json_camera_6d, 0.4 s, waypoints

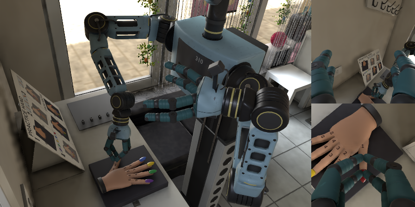R -147 201 1054, -13 96 26, -98 -17 12, 0, tips 19 -6 130, 19 7 130, -19 6 130, -19 -7 130. L 12 -29 594, -94 -18 29, 34 -66 67, 112, tips 19 66 131, 19 -66 131, -19 -66 131, -19 66 131. Base. Camera 1804, 6 -77 -63
{"right": {"position": [-0.147, 0.201, 1.054], "rotation": [-0.155, 0.234, -0.960, -0.979, -0.166, 0.118], "gripper": 0.000, "thumb": [0.019, -0.006, 0.130], "index": [0.019, 0.007, 0.130], "middle": [-0.019, 0.006, 0.130], "ring": [-0.019, -0.007, 0.130]}, "left": {"position": [0.012, -0.029, 0.594], "rotation": [-0.072, -0.725, -0.685, 0.338, -0.664, 0.667], "gripper": 0.112, "thumb": [0.019, 0.066, 0.131], "index": [0.019, -0.066, 0.131], "middle": [-0.019, -0.066, 0.131], "ring": [-0.019, 0.066, 0.131]}, "base": [0.000, 0.000, 0.000]}

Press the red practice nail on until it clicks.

{"right": {"position": [-0.114, 0.181, 1.034], "rotation": [-0.375, 0.151, -0.915, -0.893, -0.323, 0.313], "gripper": 0.000, "thumb": [0.019, -0.005, 0.129], "index": [0.019, 0.003, 0.129], "middle": [-0.019, 0.003, 0.129], "ring": [-0.019, -0.003, 0.129]}, "left": {"position": [0.014, -0.031, 0.595], "rotation": [-0.069, -0.727, -0.684, 0.338, -0.662, 0.669], "gripper": 0.112, "thumb": [0.019, 0.066, 0.131], "index": [0.019, -0.066, 0.131], "middle": [-0.019, -0.066, 0.131], "ring": [-0.019, 0.066, 0.131]}, "base": [0.000, 0.000, 0.000]}
